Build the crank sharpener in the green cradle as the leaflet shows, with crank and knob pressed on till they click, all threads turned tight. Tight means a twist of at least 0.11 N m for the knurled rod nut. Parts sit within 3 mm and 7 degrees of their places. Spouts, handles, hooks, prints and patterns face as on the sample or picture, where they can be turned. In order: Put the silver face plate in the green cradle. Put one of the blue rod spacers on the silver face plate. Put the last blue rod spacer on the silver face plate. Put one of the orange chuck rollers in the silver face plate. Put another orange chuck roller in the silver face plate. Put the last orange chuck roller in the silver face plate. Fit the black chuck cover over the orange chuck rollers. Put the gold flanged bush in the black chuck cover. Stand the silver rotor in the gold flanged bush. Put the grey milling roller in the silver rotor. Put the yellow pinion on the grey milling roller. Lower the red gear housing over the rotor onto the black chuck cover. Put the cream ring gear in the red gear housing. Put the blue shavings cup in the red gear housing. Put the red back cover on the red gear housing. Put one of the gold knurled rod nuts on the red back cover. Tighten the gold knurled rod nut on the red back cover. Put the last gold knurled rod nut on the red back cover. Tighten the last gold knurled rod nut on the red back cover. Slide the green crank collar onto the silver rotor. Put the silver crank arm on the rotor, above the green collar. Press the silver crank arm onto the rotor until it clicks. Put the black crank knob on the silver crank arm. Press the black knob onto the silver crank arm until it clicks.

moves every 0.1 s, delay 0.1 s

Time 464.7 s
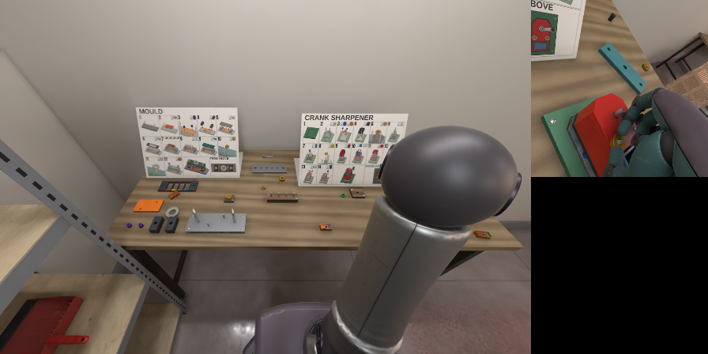C545 R619636347508600497585494552006t519531606i520561607m506543571r490541562l479539556e540534283 E500545

Rt500513494i501486493m500500497r500500497l500500498
R500500499500501500500t502514493i503485492m500500497l500500498
R500500499500503500500m500500497r500501497l500500498
R500501499501509499500t502514492i503485491m500500497l500501498
R500501499501515499500m500501498r500501498
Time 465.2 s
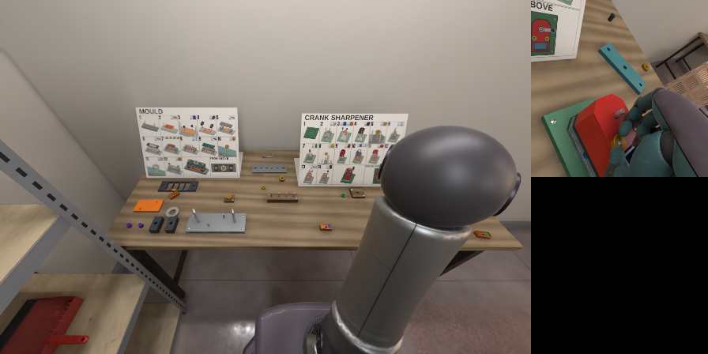C545 R619636347508600497586494551005t517532607i518561608m506543566r490541558l479540553e540534283 E500545

R499501499502524499500
R499501500503533499500m500501499r500501499l500501499
R499500500503531499500
R499500500502522498500
hold
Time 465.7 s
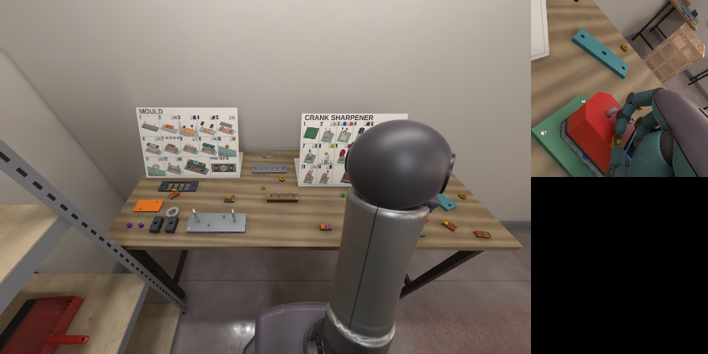C545 R619636347508600497597493522005t516532606i524560608m506545563r490542556l478542551e533537292 E500545

hold
hold
Rt506513493i498485491r500501499
hold
R500500499501507500500
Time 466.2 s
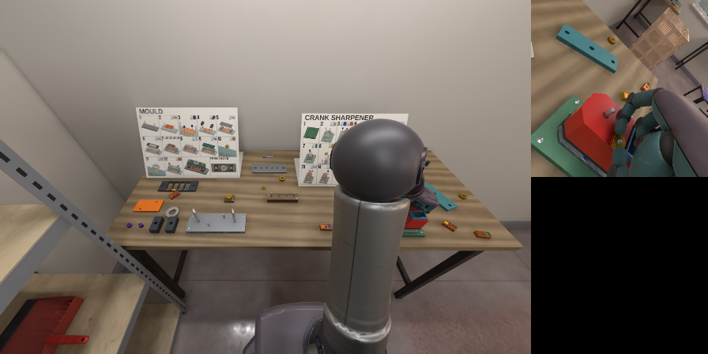C545 R619636347509600497599491513005t515533606i521561608m506545563r490543556l478542551e531538294 E500545

R500501498502518500500i503485491e495507514
R500501498503529500500
R500501499503534499500
R499501500502530499500
R499501500501520499500
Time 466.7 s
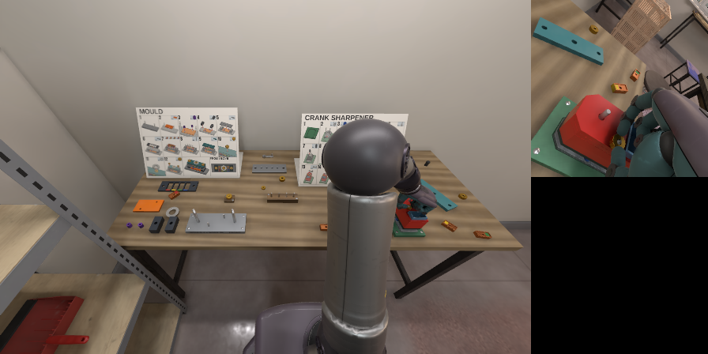C545 R619636347508600498599491490005t516533606i520561608m506545563r490543556l478542551e529541299 E500545

R500501499
hold
Rt507514492
hold
hold
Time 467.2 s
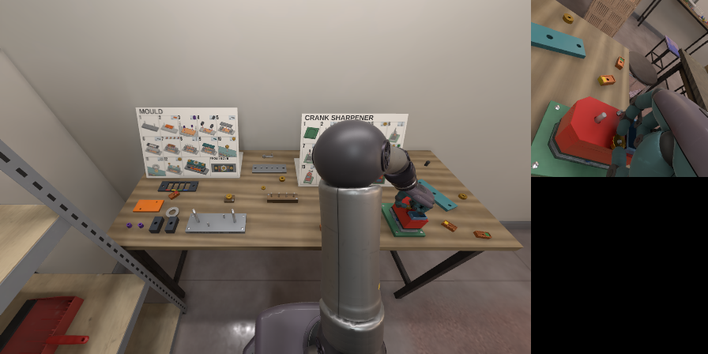C545 R619636347509600497596491474005t516533606i520561608m506545563r490543556l478542551e528544304 E500545

R500501499501505500500
R500501499501513500500
R500501499502516500500
hold
hold
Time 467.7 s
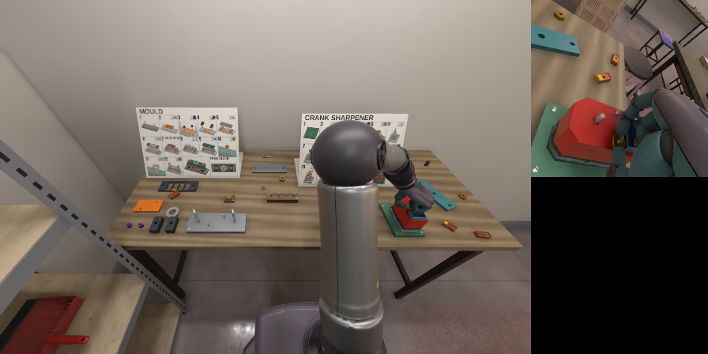C545 R619636347509600497593491465005t516533606i520561608m506545563r490543556l478542551e527545306 E500545

R500501499500503500500
hold
Rt508514492
hold
R500501499501506500500
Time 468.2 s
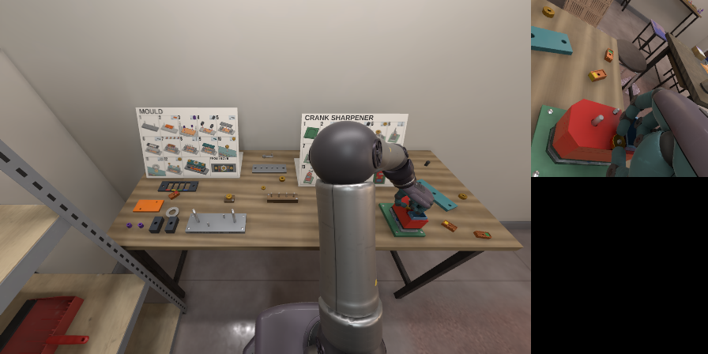C545 R618636347509600497591491460005t516533606i520561608m506545563r490543556l478542551e527546307 E500545

R500501499501513500500
R500501500501516500500
hold
R500501499501507500500
hold
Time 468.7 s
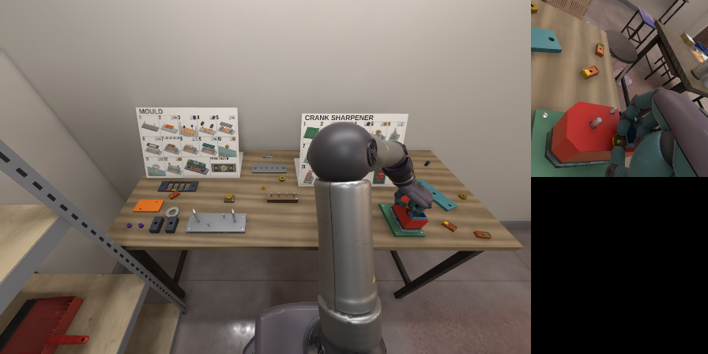C545 R618636347508600497586491449005t517532606i520561608m506545563r490543556l478542551e527548310 E500545

hold
hold
R500501499501509499500
R500501499501516499500
R500501500501516499500
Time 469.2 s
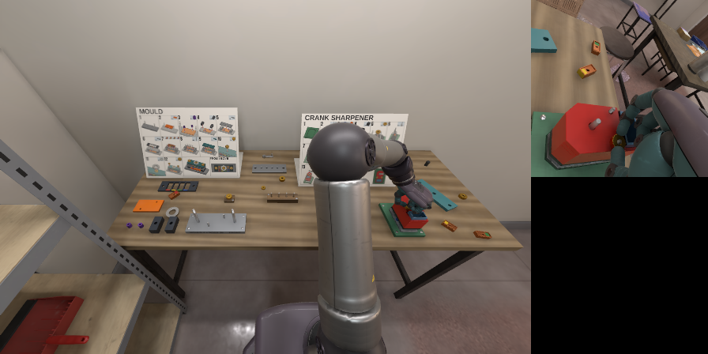C545 R618636347509600497583491444005t517532606i520561608m506545563r490543556l478542551e527549311 E500545

hold
hold
hold
hold
Rt506511495i500487493
Rt502504498i499496498
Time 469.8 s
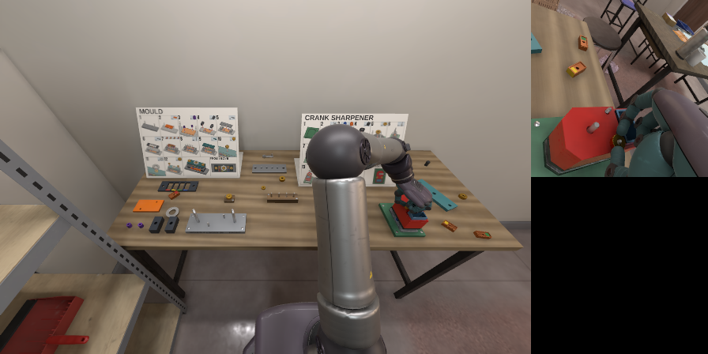C545 R618636347509600497576491436005t517532606i520561608m506545563r490543556l478542551e528551314 E500545

Rt500499500i501501500
Rt500497500i501503500
Rt500494500i501505500
hold
Rt500498500i499503500m500499503r500498502l500499502
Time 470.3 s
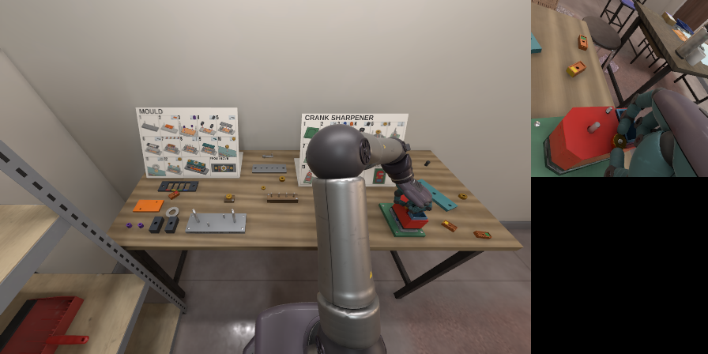C545 R618637347509600497576491435010t517529606i520564608m506545563r490543556l478542551e528551314 E500545

Ri498501500m500500506r500499504l500499503
Rm500500506r500497504l501498506
Ri498500500m500500506r500499506l500499504
Rm500499505r500499503l500500503
Rm500500504r500500502l500500502
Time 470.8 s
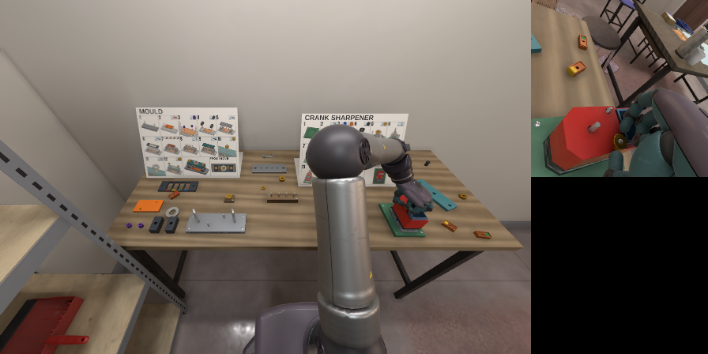C545 R618637347509600497576491435013t517527606i518566608m506544570r490540561l478540556e528552314 E500545

Rr500500502
Rm500500501
Rr500500502l501500501
Rr500500502
hold
Rl500499501
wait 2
R501498499
R501495499
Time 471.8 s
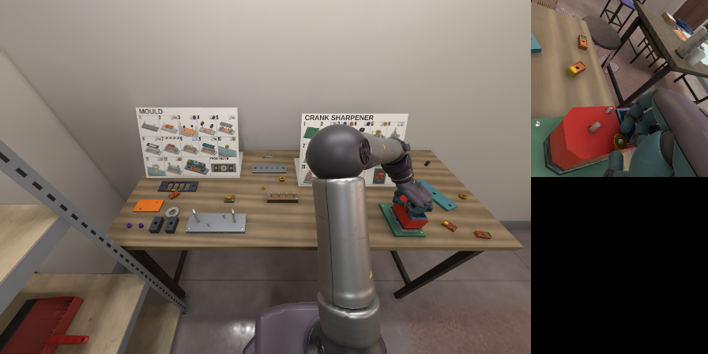C545 R618637347509600497576491435013t517527606i517566608m506543574r490540566l478539560e528552314 E500545

R500487499500498500500
R499478499500494501500
R495472500501488501500
R491470501501482501500
R486473503501478500500
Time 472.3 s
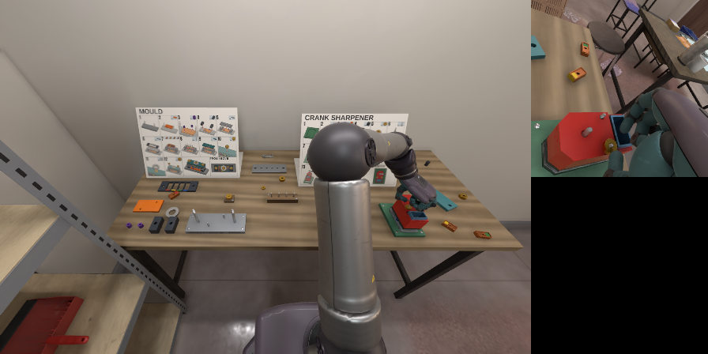C545 R618630347508600498580492441013t517527606i517566608m506543574r490540566l478539560e527549310 E500545

R482476505500475500500
R477480507500474500500
R474483508500474501500
R471486509500474501500
R469489510500474501500
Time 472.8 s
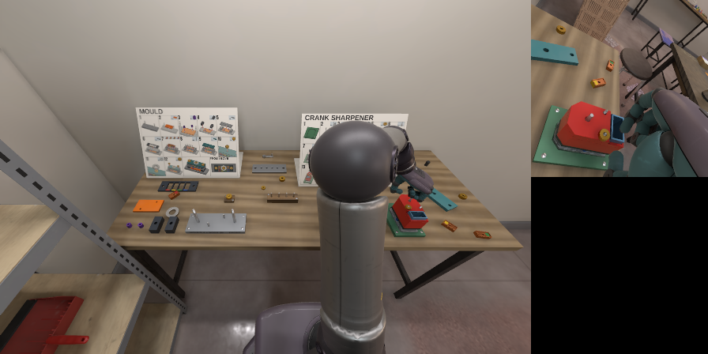C545 R610622350508600501595493470013t517527606i517566608m506543574r490540566l478539560e524539295 E500545

R467492511500474501500
R466493512500474501500
R465495512500474501500
R464496512500474500500
R463497512500474500500
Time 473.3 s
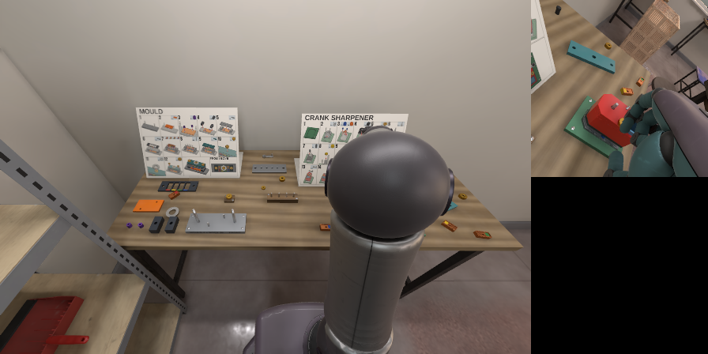C545 R597619355506600503600494505013t517527606i517566608m506543574r490540566l478539560e525534281 E500545

R463498512500474500500
R462499513500474501500
R461501513500474501500
R461502513500474501500
R460502514500474501500
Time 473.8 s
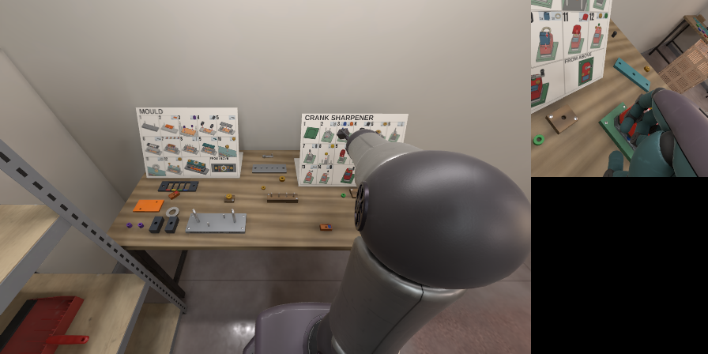C545 R582618361505600505592494540013t517527606i517566608m506543574r490540566l478539560e528531270 E500545

R461503514500474501500
R460503514500474501500
R460504514500474501500
R460505514499474500500
R460506514499474500500
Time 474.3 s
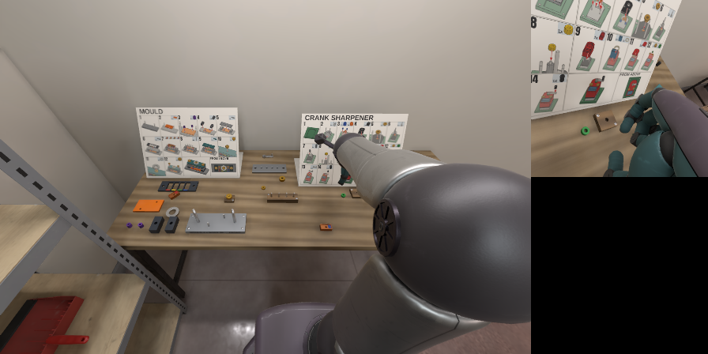C545 R566620367502600505572495569013t517527606i517566608m506543574r490540566l478539560e531531265 E500545

R460506515499474500500
R460507515500474501500
R460507515500474501500
R460508514500474501500
R461508514500474500500
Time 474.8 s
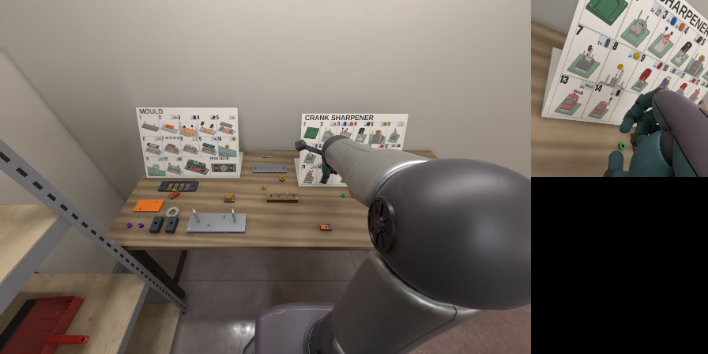C545 R550623373500600504544496590013t517527606i517566608m506543574r490540566l478539560e530531267 E500545

R461509514500474500500
R461509514500474500500
R462510514500474500500
R462510514500474500500
R463512514500474500500
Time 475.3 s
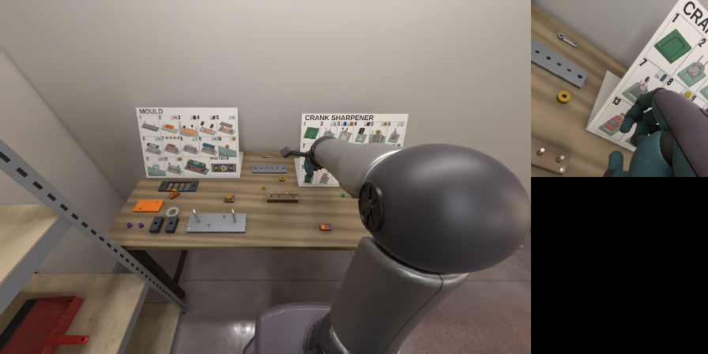C545 R535626379499600503511497599013t517527606i517566608m506543574r490540566l478539560e530531272 E500545

R463512514500474500500
R464513513500473500500
R464513513500473500500
R465514512500473500500
R466515512500474500500
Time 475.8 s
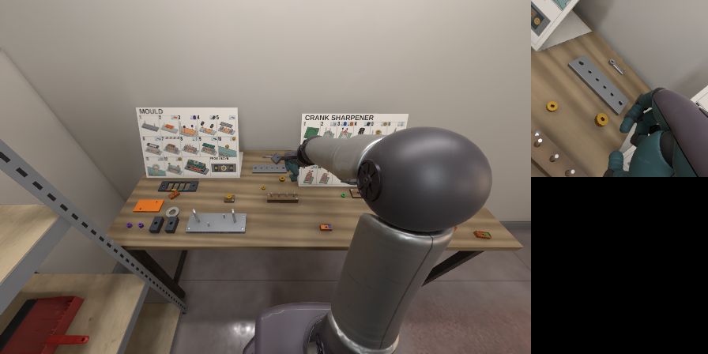C545 R520632385499600502475497597013t517527606i517566608m506543574r490540566l478539560e534534282 E500545

R468516511500474500500
R469517511500474500500
R471519511500474500500
R473521510500474500500
R476523509500474500500
